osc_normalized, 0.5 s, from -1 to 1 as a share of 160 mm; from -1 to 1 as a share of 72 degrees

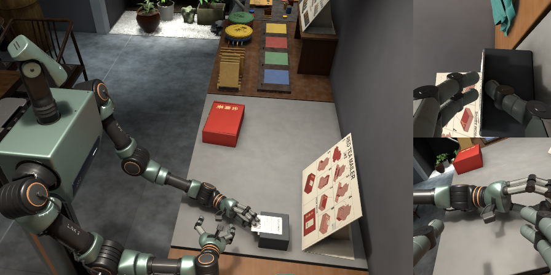R 558 -15 954, 0 93 -37, 96 -10 -25, 91, tips 0 -54 145, 12 53 147, -12 54 146. L 695 69 874, 86 -51 0, 0 0 -100, 6, tips 0 12 146, 12 -11 147, -12 -11 147. Base. Camera 643 -774 2054, -11 74 -67, 99 14 -1

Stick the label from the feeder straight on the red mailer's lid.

[0.101, -0.085, 0.019, -0.010, -0.162, 0.028, -0.44, 0.000, 0.000, 0.000, 0.000, 0.000, 0.000, 0.000, 0.000, 0.000, -0.004, 0.003, 0.073, 0.012, 0.018, 0.000, 1.00, 0.000, -0.039, -0.011, 0.000, 0.030, -0.010, 0.000, 0.028, -0.009, 0.000, 0.000, 0.000]
